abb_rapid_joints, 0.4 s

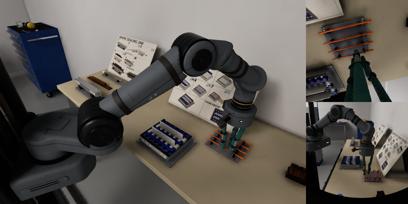R joints 32 -29 52 72 -19 65 -74, 652 -114 47, 0 -1 -100, 80 -60 1, 24. Torso joints 778. Base. Camera 188 -461 589, 31 78 -55, 93 -38 -1
MoveAbsJ [32.2,-28.8,51.9,72.4,-18.6,65.4,-73.6], vmax, fine, tool0;
g_MoveTo 23.7;
Set_torso [777.7];
Set_base [0.0,0.0,0.0];

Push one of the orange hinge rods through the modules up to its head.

MoveAbsJ [32.3,-28.9,53.8,72.5,-17.8,62.8,-72.9], vmax, fine, tool0;
Set_base [0.0,0.1,0.0];
